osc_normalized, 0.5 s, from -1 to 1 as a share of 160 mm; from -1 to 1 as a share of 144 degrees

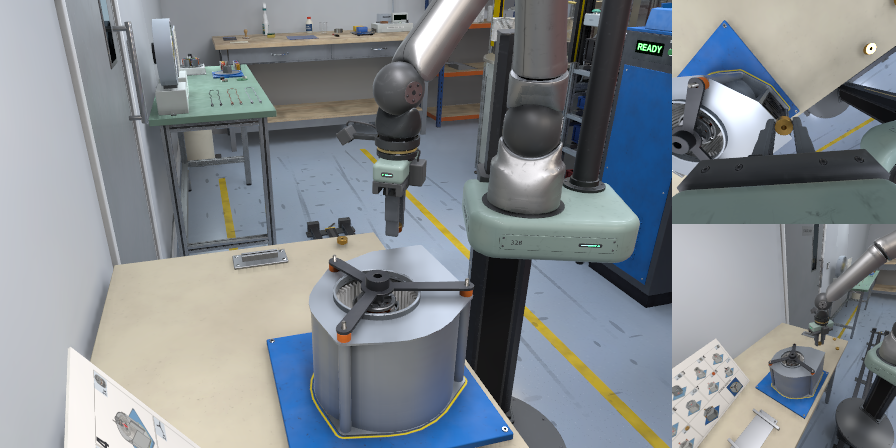R 313 -258 203, 0 0 -100, -98 22 0, 24. Base. Camera 1137 -239 586, -90 -13 -42, -13 99 -2

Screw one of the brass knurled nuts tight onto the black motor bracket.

[0.811, -0.164, 0.178, 0.000, -0.001, 0.192, 0.99, 0.000, 0.000, 0.000]
